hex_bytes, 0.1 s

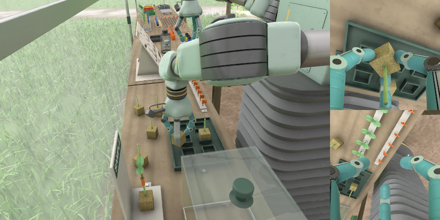R 95 248 953, 0 100 0, 100 0 9, 54, tips 0 -35 146, 30 18 147, -30 18 147. L 13 459 562, 0 100 0, -81 0 58, 36, tips 0 24 146, 24 -13 146, -24 -13 146. Base. Camera 539, -4 54 84, 100 7 0

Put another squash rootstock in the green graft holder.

8008008008008008009F28008008008008008008008008007D77827F37FD803727D98800800800800800800800800800800800800
